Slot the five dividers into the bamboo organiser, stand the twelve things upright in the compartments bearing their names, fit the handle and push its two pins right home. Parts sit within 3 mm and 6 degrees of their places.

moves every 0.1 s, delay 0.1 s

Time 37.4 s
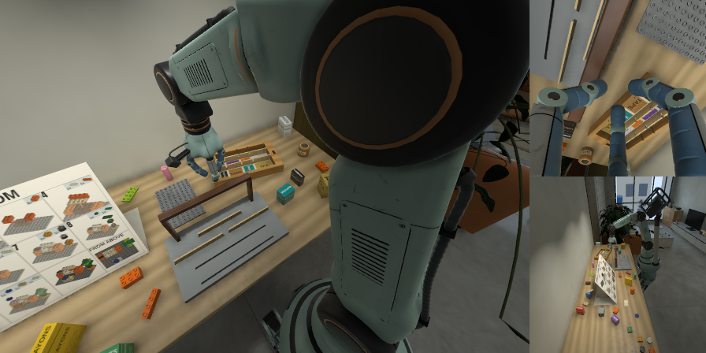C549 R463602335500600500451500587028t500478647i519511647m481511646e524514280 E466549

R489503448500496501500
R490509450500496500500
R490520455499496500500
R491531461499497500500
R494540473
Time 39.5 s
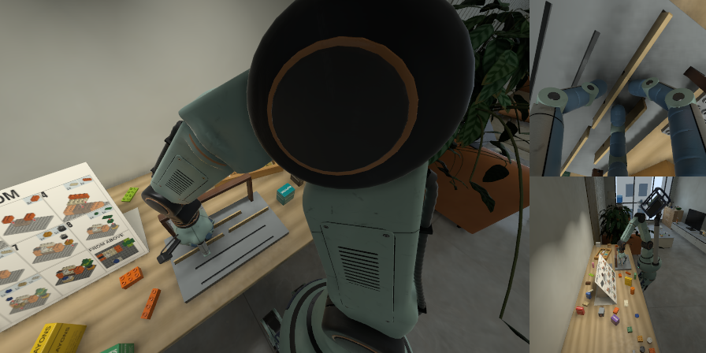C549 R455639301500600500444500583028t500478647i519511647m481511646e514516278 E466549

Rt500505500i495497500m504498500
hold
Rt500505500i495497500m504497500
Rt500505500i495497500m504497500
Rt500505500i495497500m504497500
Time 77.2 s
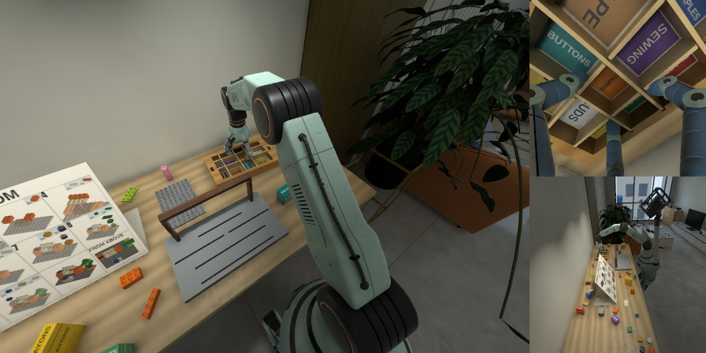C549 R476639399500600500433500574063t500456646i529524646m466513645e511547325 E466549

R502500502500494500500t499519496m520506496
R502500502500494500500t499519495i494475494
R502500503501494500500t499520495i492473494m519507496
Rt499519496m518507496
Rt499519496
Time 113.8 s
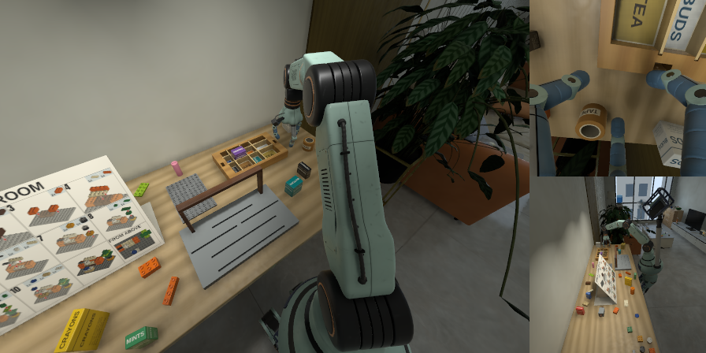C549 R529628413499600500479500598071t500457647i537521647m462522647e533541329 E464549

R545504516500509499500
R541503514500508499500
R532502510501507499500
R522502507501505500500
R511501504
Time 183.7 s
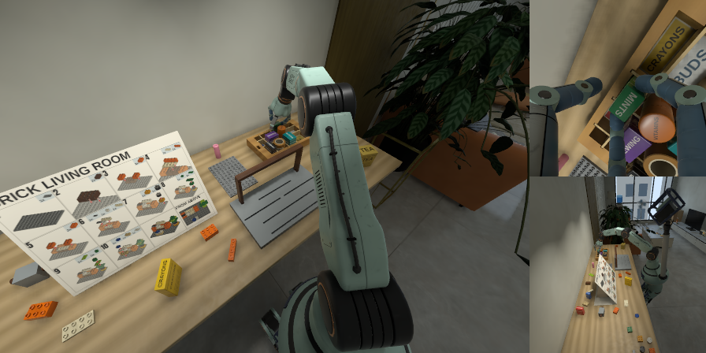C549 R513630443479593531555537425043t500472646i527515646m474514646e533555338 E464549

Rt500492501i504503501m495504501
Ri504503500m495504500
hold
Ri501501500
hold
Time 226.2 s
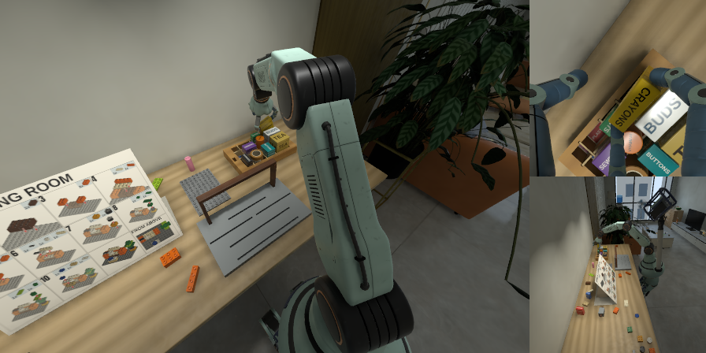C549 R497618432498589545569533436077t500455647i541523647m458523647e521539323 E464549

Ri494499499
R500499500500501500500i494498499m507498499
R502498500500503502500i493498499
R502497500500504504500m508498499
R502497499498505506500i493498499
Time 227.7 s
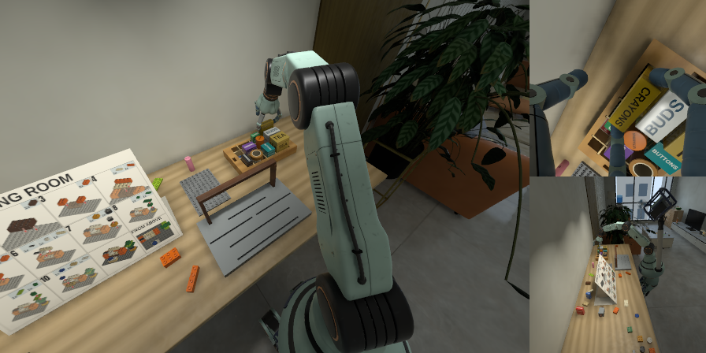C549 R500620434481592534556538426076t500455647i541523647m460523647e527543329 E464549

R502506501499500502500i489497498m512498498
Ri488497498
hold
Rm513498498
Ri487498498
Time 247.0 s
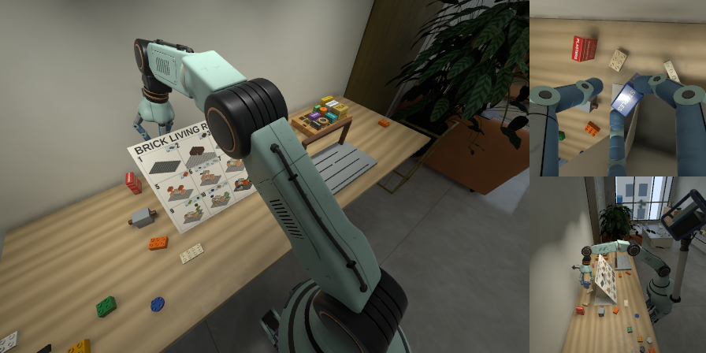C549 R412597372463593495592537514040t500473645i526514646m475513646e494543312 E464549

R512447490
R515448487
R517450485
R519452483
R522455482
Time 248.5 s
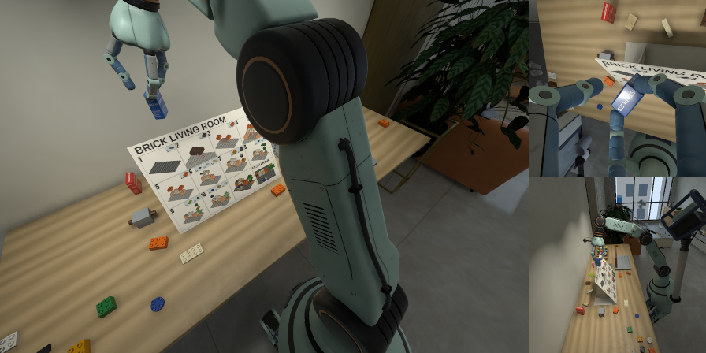C549 R434549353463593494592537514040t500473645i526514646m475513646e510524297 E464549

hold
hold
hold
hold
hold
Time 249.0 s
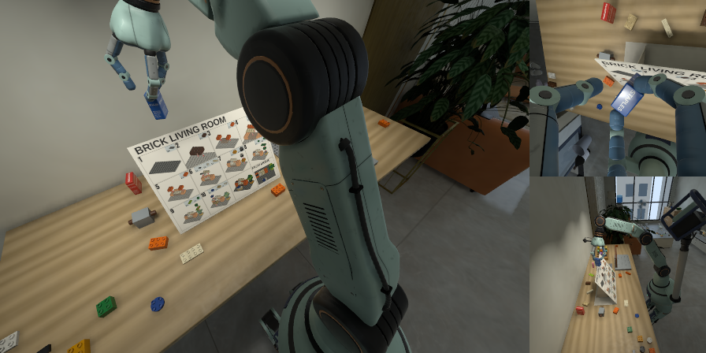C549 R434549353463593494592537514040t500473645i526514646m475513646e510524297 E464549

hold
B500497500
B500494500
B500490500
B500486500
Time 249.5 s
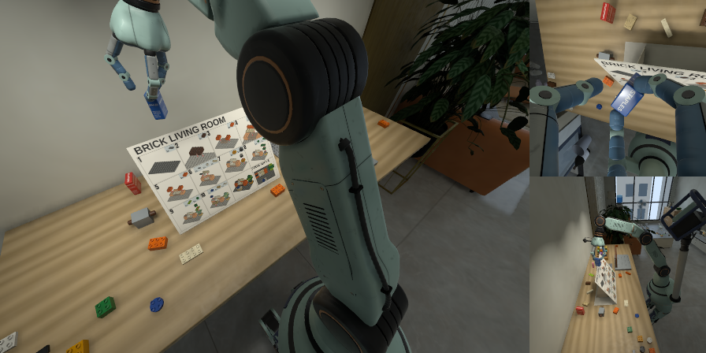C549 R434549353464593494592537514040t500473645i526514646m475513646e511524297 E464549

B500482500
B500479500
B500477500
B500474500
B500472500
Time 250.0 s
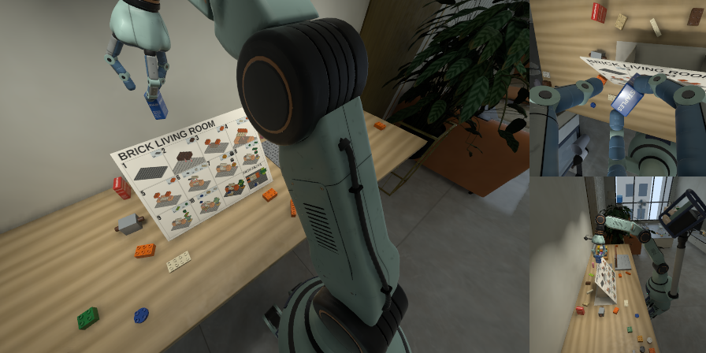C549 R434549353463593494592537514040t500473645i526514646m475513646e510524297 E464549

B499469500
B499467500
B500465500
B500464500
B500463500
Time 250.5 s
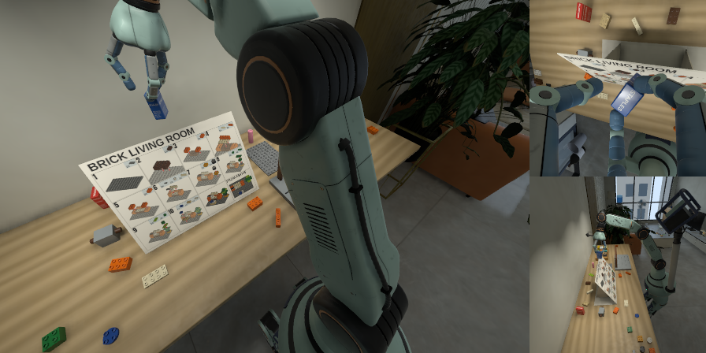C549 R434549353463593494592537514040t500473645i526514646m475513646e510524297 E464549

B500463501
B500462501
B500462500
B500463500
B499463500
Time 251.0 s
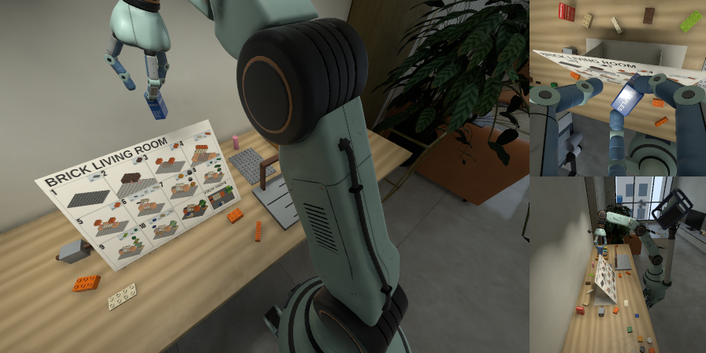C549 R434549353463593494592537514040t500473645i526514646m475513646e510524297 E464549

B499464500
B500465500
B500467500
B500469500
B500471500
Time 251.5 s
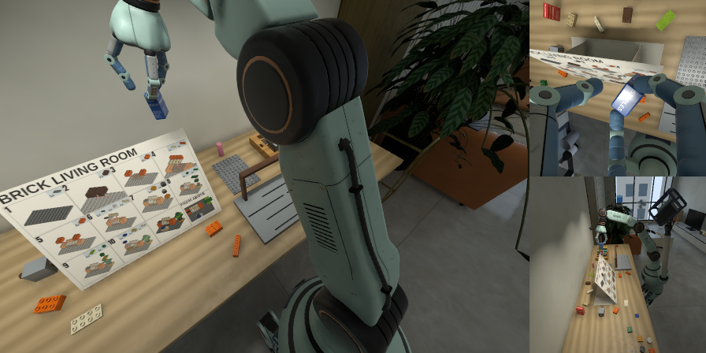C549 R434549353463593494592537514040t500473645i526514646m475513646e510524297 E464549

B500473500
B500476500
B500479500
B500483500
B500486500
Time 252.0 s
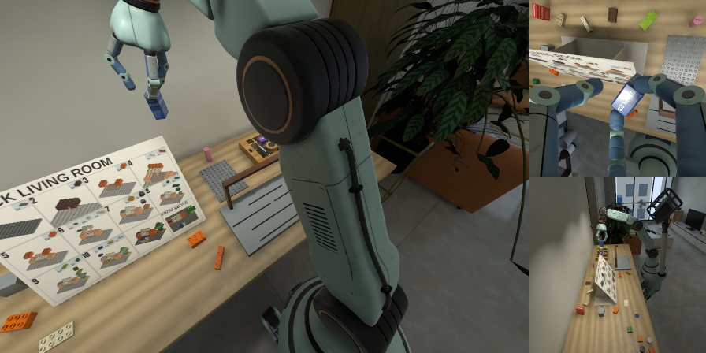C549 R434549353463593494592537514040t500473645i526514646m475513646e510524297 E464549

B500489500
B500493500
B500497500
hold
hold
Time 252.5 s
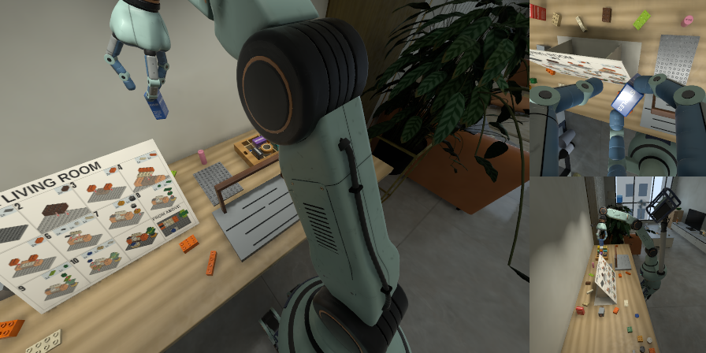C549 R434549353463593494592537514040t500473645i526514646m475513646e510524297 E464549

hold
hold
hold
R507503508500498500500
R516507517500496500500
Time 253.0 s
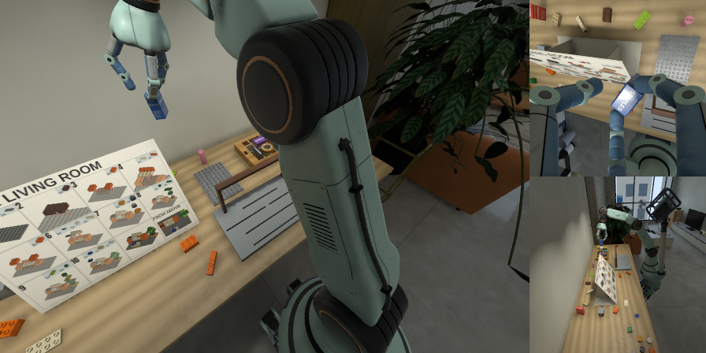C549 R434549353463593494592537514040t500473645i526514646m475513646e510524297 E464549

R524512526500495500500
R530516532500494501500
R532520534500493501500
R532522534500493500500
R530524533500492500500
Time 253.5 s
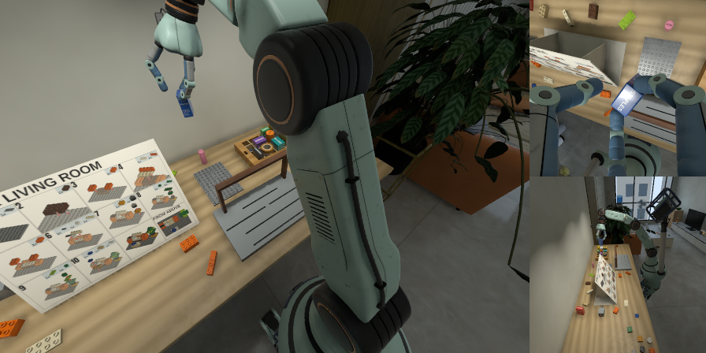C549 R447557368463592491589538524040t500473645i526514646m475513646e514526304 E464549

R530526533500492500500
R528528531500493500500
R528531530501493500500
R527533528501493500500
R526535528500492500500
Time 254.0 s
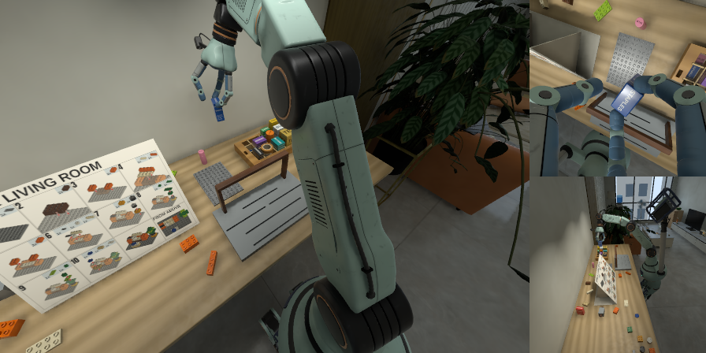C549 R463572385464592485585539536040t500473645i526514646m475513646e518533316 E464549

R524536527500492500500
R523538525500493500500
R522538524500493500500
R522540523500493500500
R519540521500494500500
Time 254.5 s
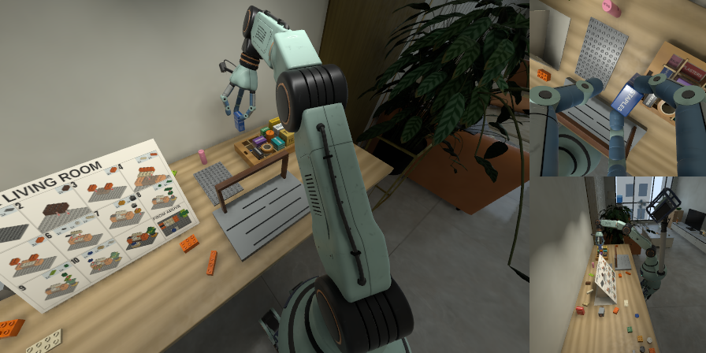C549 R477592399466592480578539548040t500473645i526514646m475513646e521545329 E464549

R515540517501495500500
R509533510501497500500
R504523504
R501512501
hold
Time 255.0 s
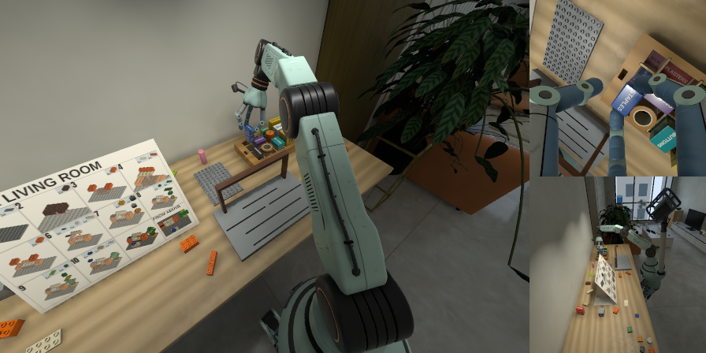C549 R484611407468592477574539554040t500473645i526514646m475513646e523554336 E464549

hold
hold
hold
hold
hold
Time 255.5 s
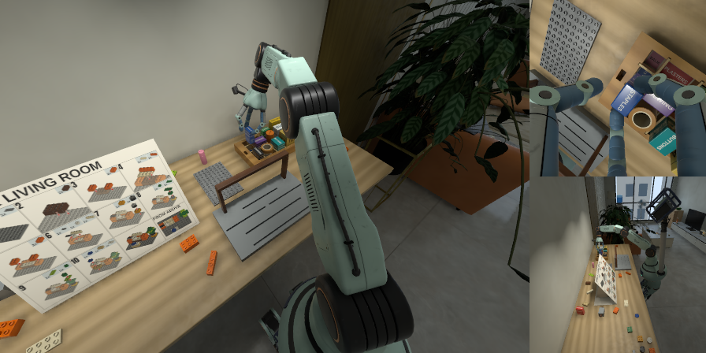C549 R484612407468592478574539554040t500473645i526514646m475513646e523553336 E464549

hold
hold
hold
hold
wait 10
R501508499500500501500
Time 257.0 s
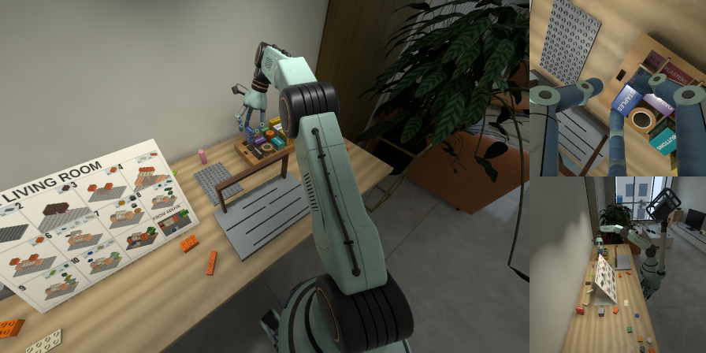C549 R484612407468592478574539554040t500473645i526514646m475513646e523553336 E464549

R502517498501500502500
R501522498
R500523500
R500523501
R500520500
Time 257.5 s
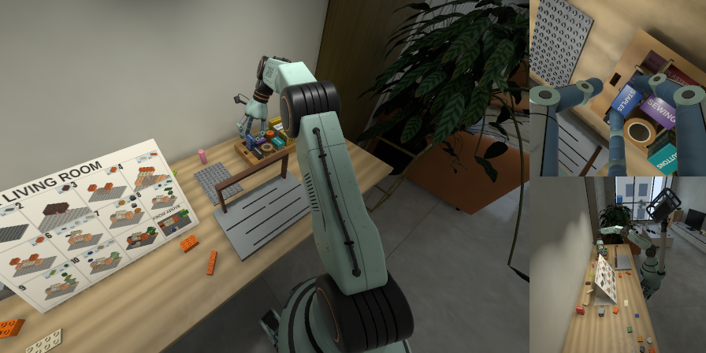C549 R484622406466592478574540554040t500473645i526514646m475513646e524553336 E464549

R500515500
R500509500
R500505500t500498501i497500500m502500500
Rt500496501i501502500m499502500
Rt500494501i503503501m497503501
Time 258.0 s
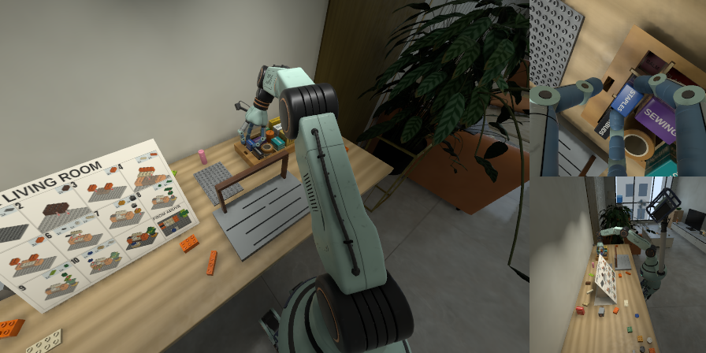C549 R484628406466592479574540555041t500472646i526514646m475513646e523554336 E464549

Rm497503500
hold
Rm498502500
hold
Rm498502501
hold
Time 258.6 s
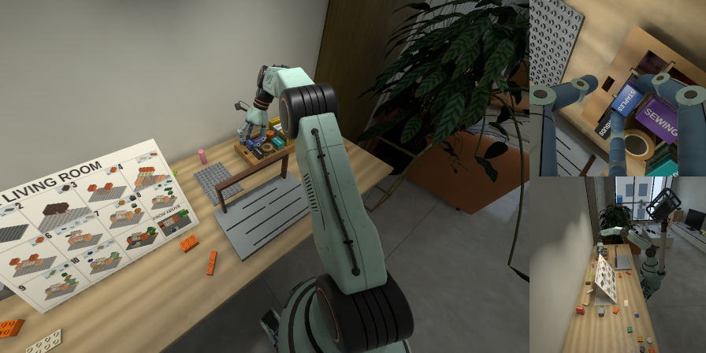C549 R484628406466592479574540555050t500467647i528516647m472516646e523554336 E464549

hold
R500489500
R499479500
R494479499501498499500m500500499
R488486497502495497500t500505500i496498500m505497500
R478495495504491495500t500506498i492495497m508495497
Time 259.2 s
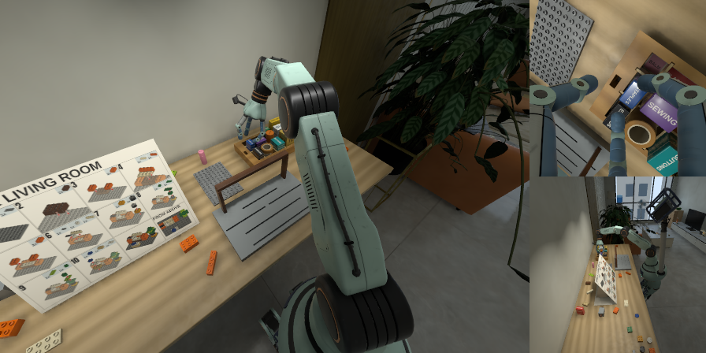C549 R482621406468592479573538557051t500467647i528516647m471517647e523553336 E464549

R470501493506487493500t500504500i496498500m503498500
R465503492507486492500t500506498i492495497m508495497
R464504492507485492500t500513496i485491494m515491494
R466504492507485493500t500502500i497498500m503498500
R466504492508486494500t500494502i507504503m494504503
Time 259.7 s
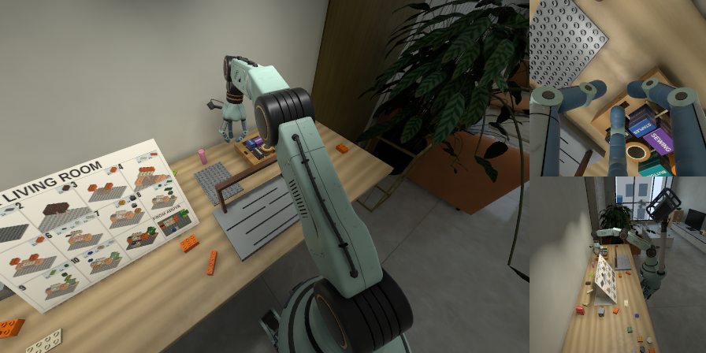C549 R466622402486598484560522577020t500480643i515508643m485509642e511555333 E464549

R465503492509486494500
R465503491509485494500
R465504491509485495500
R465505492510486496500
R467504492510486496500
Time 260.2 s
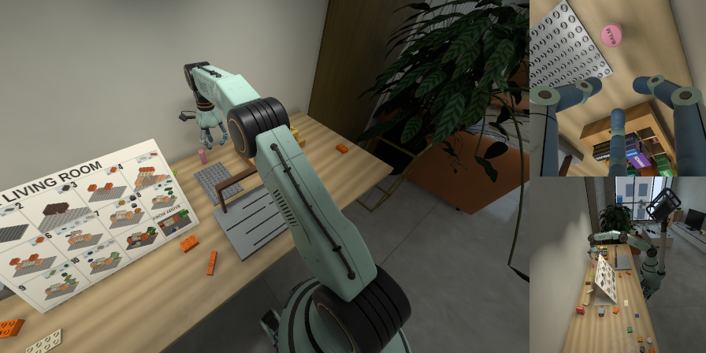C549 R447624398499600498538502593040t500472646i524514647m476514646e498558328 E464549

R470503492509487497500
R476502494507490498500
R484502496504493499500
R493501499502497500500
R498500500
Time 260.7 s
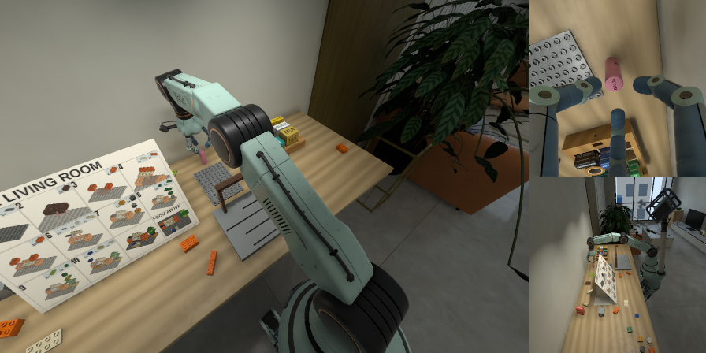C549 R434625395502599511519489598040t500471646i524514647m476514646e490559323 E464549

hold
hold
R501508499
R502517498
R501519499
R501516500
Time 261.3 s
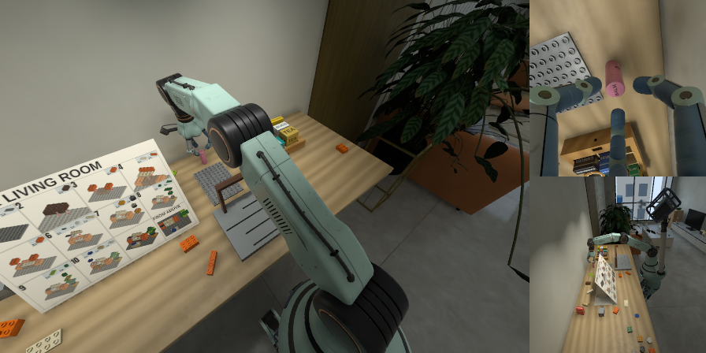C549 R434629395502599511519488597041t500471646i524514647m476514646e490558322 E464549

R500509500
R500503500
R500500500
Rt500504500i495498500m504497500
hold
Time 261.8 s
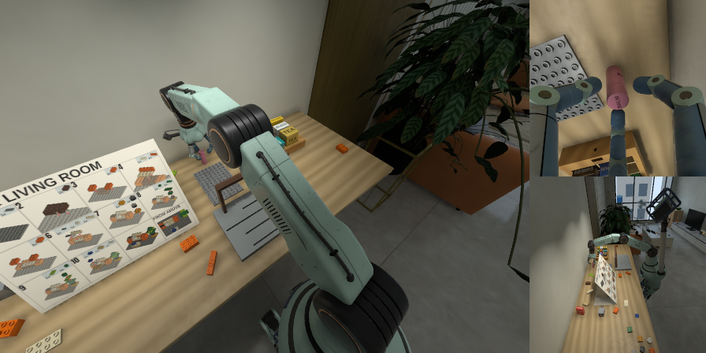C549 R435633395502599511519488597041t500471646i524514647m476514646e490559322 E464549

Rt500504500i495497500m504497500
Rt500504500i496497500m504498500
Rt500504500i496497500m504498500
Rt500504500i495497500m504498500
Rt500504500i495497500m504497500
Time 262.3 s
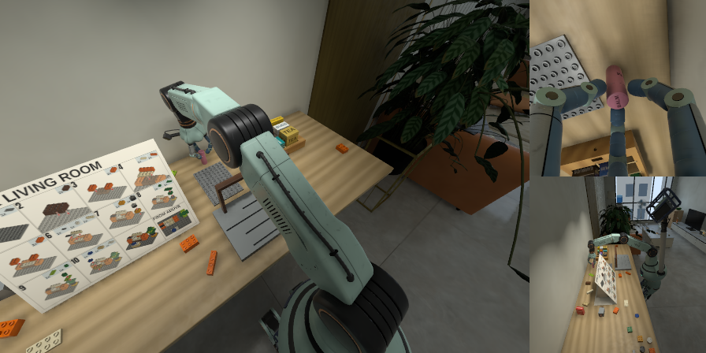C549 R435633395502599511519488597027t500478646i518510647m482511647e490559322 E464549

Rt500504500i495497500m504497500
Rt500499500i499500499m502499500
Rt500503499i495497497m504498498
Rt500506497i491495495m508496495
Rt500508497i490494495m509495495
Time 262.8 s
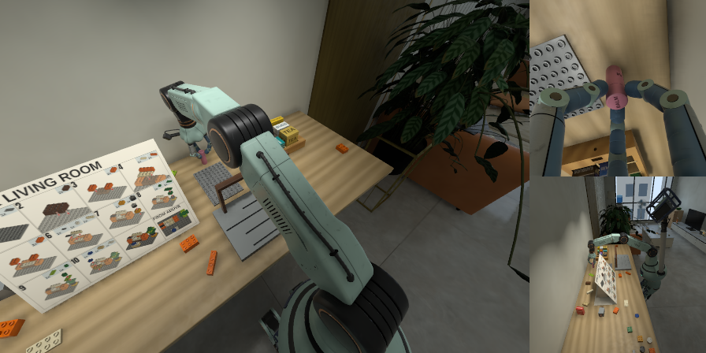C549 R435633395502599511519488597021t500480647i515509647m484509647e490559322 E464549

Rt500506497i492495496m507496496
hold
hold
R500489500m506496497
R502479501
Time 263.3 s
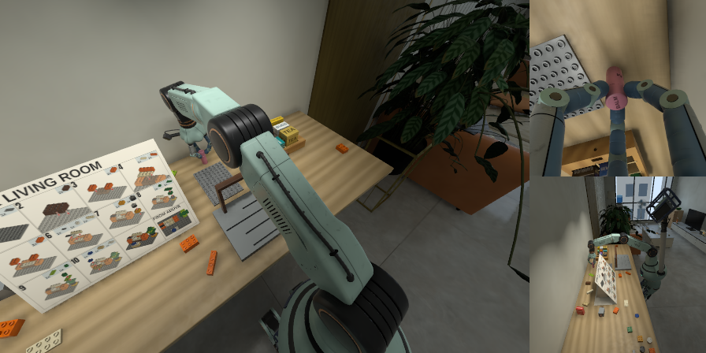C549 R435633395502599511519488597020t500480646i514508646m485508646e490559322 E464549

R510478504500501500500
R519482509500503500500
R530485515499504500500
R538486518499506500500
R542486520499507500500
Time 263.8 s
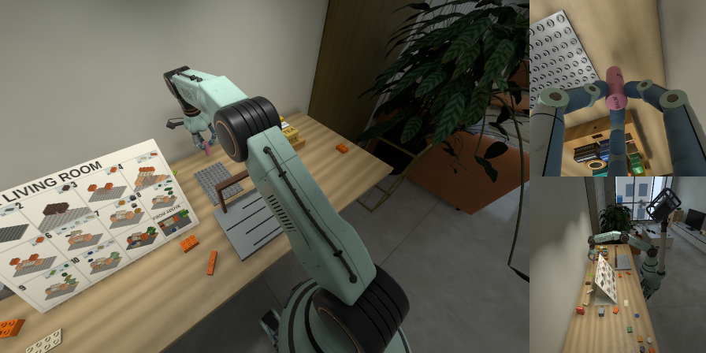C549 R443623399502599511523489597020t500480646i514508646m485508646e494555323 E464549

R541486520499506499500
R541487520499506499500
R542487521499506500500
R541487520499506500500
R538488518499506500500
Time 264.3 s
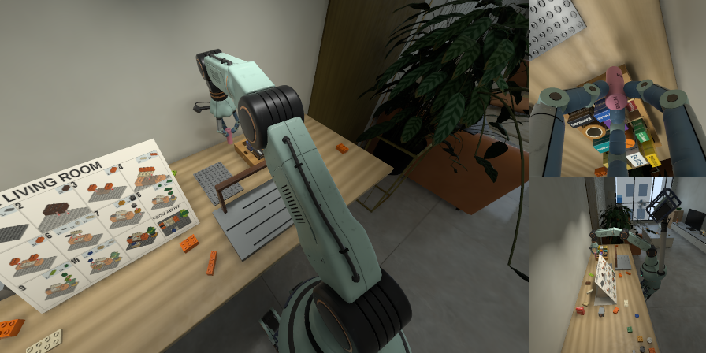C549 R466616410503600509534491593020t500480646i514508646m485508646e505552328 E464549

R529491514499505500500
R520494510499503499500
R510497504
R503499501
hold
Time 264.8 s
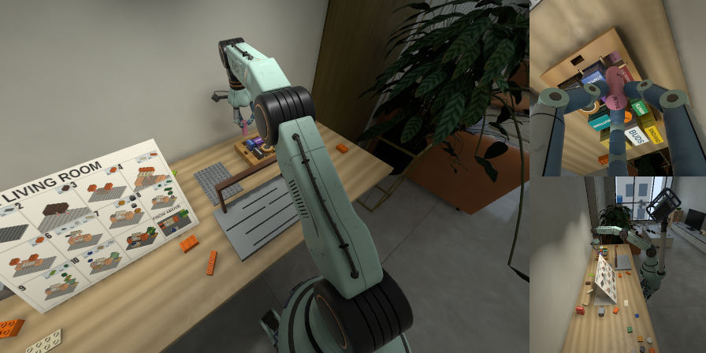C549 R480611416504600507541492591020t500480646i514508646m485508646e511554332 E464549

hold
R500510500501500501500
R500520501
R500526500
R499529500i493495497
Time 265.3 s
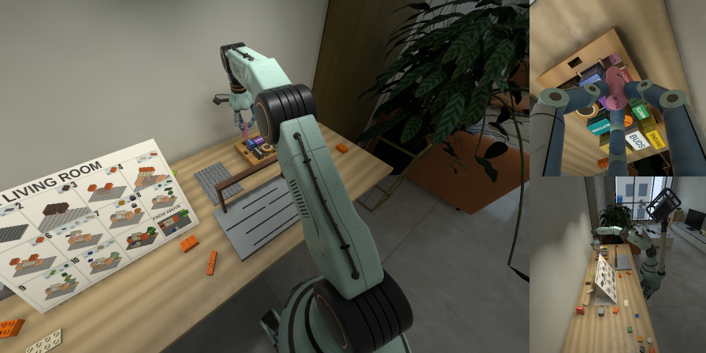C549 R480615417504600508541492591020t500480646i514508646m485508646e511553332 E464549

R499527500t500507497i492495496
R500525500t500506498i493495497
R500519500
R500512500t500505498i495496497m504497498
R500506500t500502499i498499499m501499499
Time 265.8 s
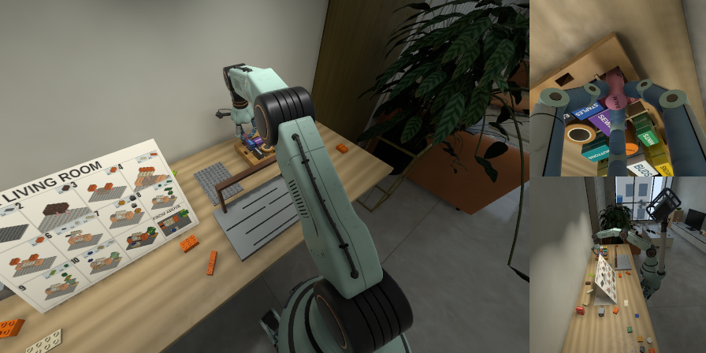C549 R480629417504600508541492591020t500480646i514508647m485508646e511555332 E464549

Rt500499500i501501500m499501500
Rt500497500i503502500m497502500
Rt500496500i504502500m497502500
hold
Rt500499500i504502500m497501500
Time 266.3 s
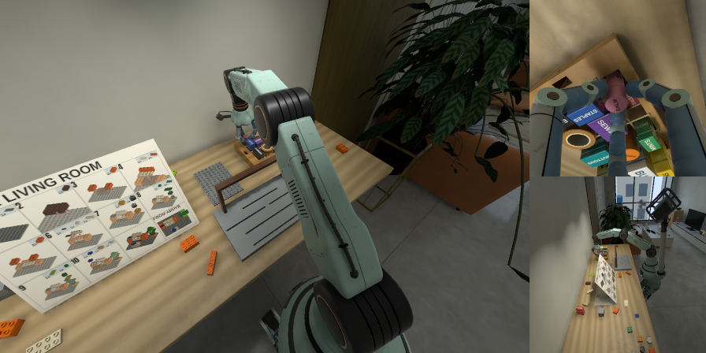C549 R480631417504600508541492591025t500478646i517509646m482510646e511555333 E464549

Ri503502500m498501500
hold
hold
R500487500t500499500
R500473500
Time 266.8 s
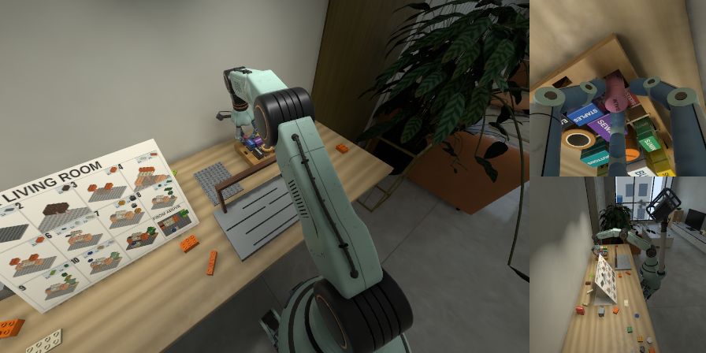C549 R480631417504600508541491591031t500476646i521512647m480511646e511555333 E464549

R501460497
R502452495
R504448491m499501500
R505448487
R506448484
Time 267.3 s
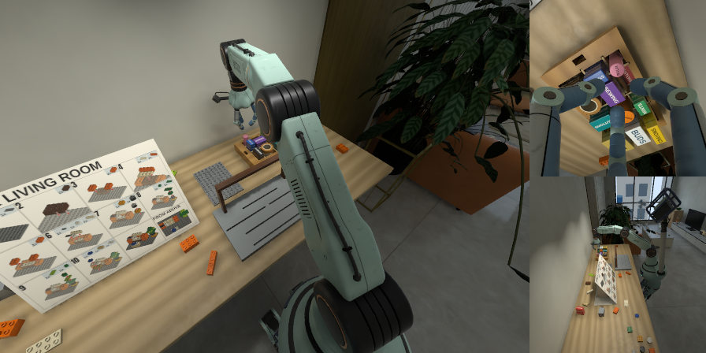C549 R481609415503600508541491591032t500476646i521512647m480511646e512549329 E464549

R506448484
R506449484
R507450482
R508452479
R510454475
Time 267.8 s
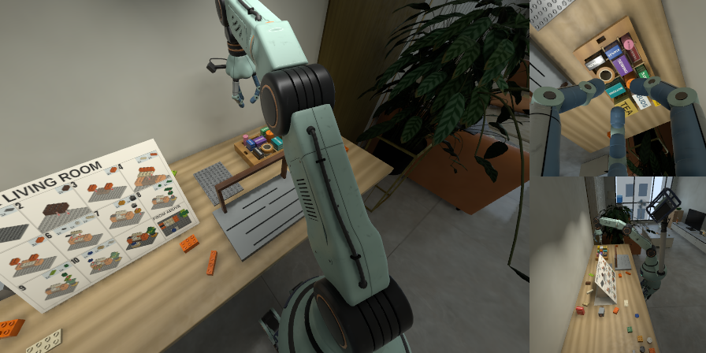C549 R484580405503600508541491591033t500476646i521512647m479512646e515541323 E464549

R511458472
R511461470
R509471475
R507481482
R504491491
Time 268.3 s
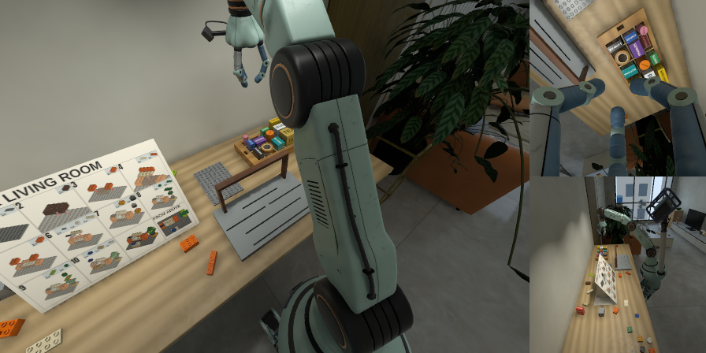C549 R489558391503600508541491591033t500476646i521512647m479512646e519530313 E464549

R501498497
hold
hold
hold
B500502500
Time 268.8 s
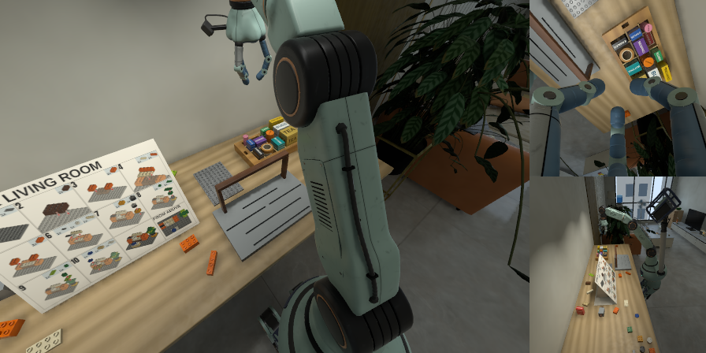C549 R491556389504600508541491591033t500476646i521512647m479512646e519529311 E464549

B500504500
B500507500
B500510500
B500513500
B500515500
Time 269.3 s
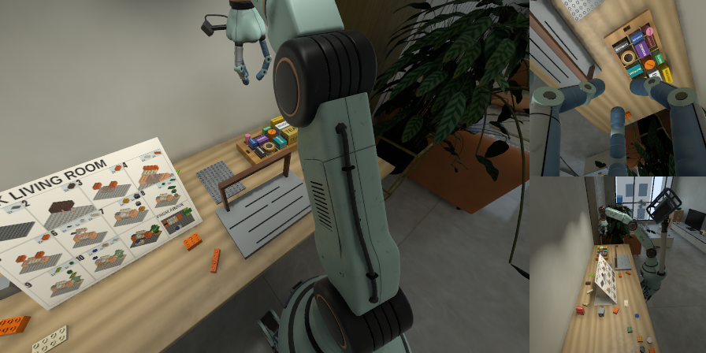C549 R490556389504600508541492591033t500476646i521512647m479512646e520529311 E464549

B500517500
B500520500
B500523500
B500525500
B500526500
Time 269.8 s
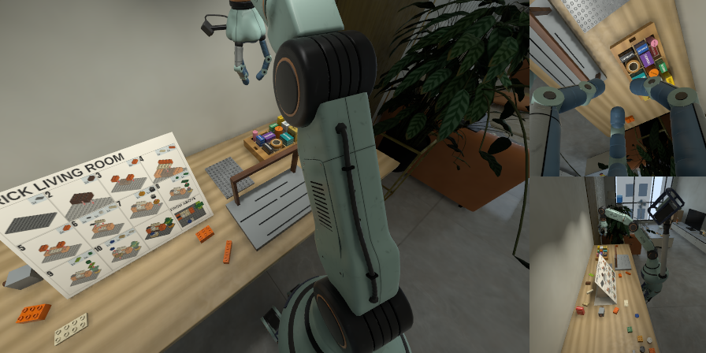C549 R490556389504600508541492591033t500476646i521512647m479512646e520529312 E464549

B500528500
B500531501
B500533501
B500534500
B500535500
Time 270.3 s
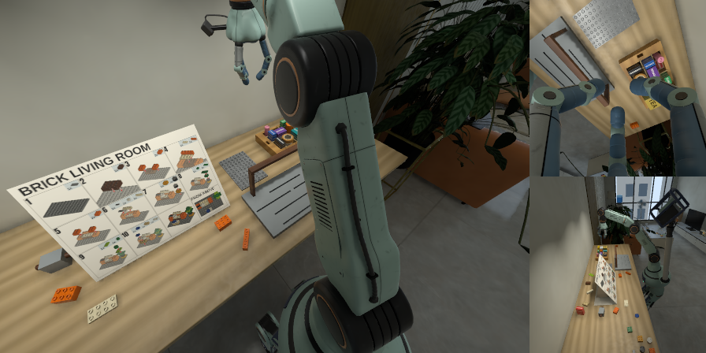C549 R491556389504600508541491591033t500476646i521512647m479512646e521529312 E464549

B500536500
B500538500
B500538500
B500539500
B500539500
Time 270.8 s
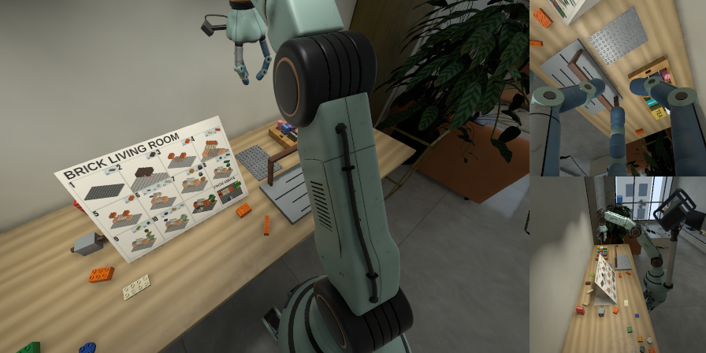C549 R491556389504600508541491591033t500476646i521512647m479512646e521529312 E464549

B500540500
B500539501
B500539501
B500538500
B500537500
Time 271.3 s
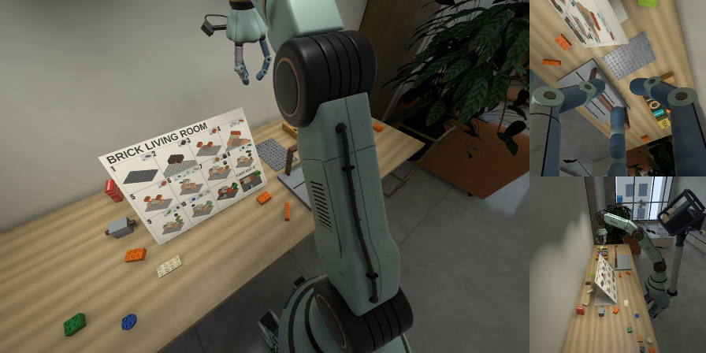C549 R490556389504600508541491591033t500476646i521512647m479512646e521529312 E464549

B500536500
B500536500
B500535500
B500534500
B500531500
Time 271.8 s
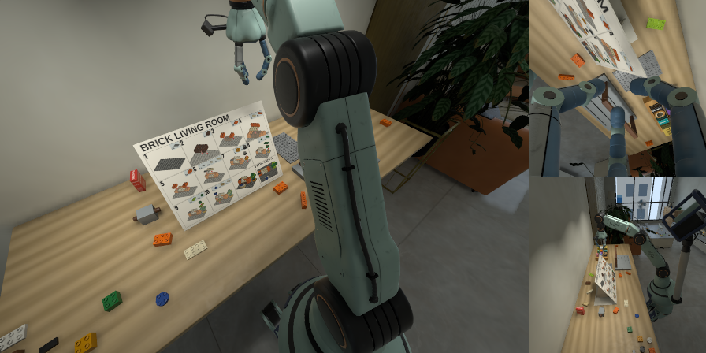C549 R491556389504600508541491591033t500476646i521512647m479512646e521529312 E464549

B500530500
B500528500
B500526500
B500524500
B500522500
